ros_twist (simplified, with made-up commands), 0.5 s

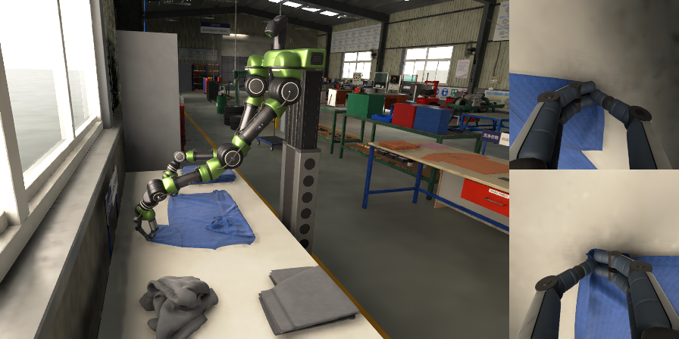R 559 -305 16, -5 -1 -100, -99 -15 5, 0, tips 0 -5 140, 12 8 144, -12 8 143. L 699 212 16, -4 3 -100, 85 -53 -5, 0, tips 0 4 139, 12 -6 143, -12 -6 144. Base. Camera 660 1651 746, -29 -92 -28, -96 29 3

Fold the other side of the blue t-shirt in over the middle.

right_twist: {linear: {x: -0.011, y: -0.002, z: -0.001}, angular: {x: 0.00, y: 0.00, z: 0.00}}
right_gripper: {position: 0.000}
right_thumb: {thumb_x: 0.000, thumb_y: 0.022, thumb_z: -0.013}
right_index: {index_x: 0.000, index_y: -0.020, index_z: -0.009}
right_middle: {middle_x: 0.000, middle_y: -0.019, middle_z: -0.009}
left_twist: {linear: {x: -0.008, y: 0.005, z: 0.000}, angular: {x: 0.00, y: 0.00, z: 0.00}}
left_gripper: {position: 0.000}
left_thumb: {thumb_x: 0.000, thumb_y: -0.024, thumb_z: -0.014}
left_index: {index_x: 0.000, index_y: 0.019, index_z: -0.010}
left_middle: {middle_x: 0.000, middle_y: 0.019, middle_z: -0.011}
cmd_vel: {linear: {x: 0.000, y: 0.000}, angular: {z: 0.000}}
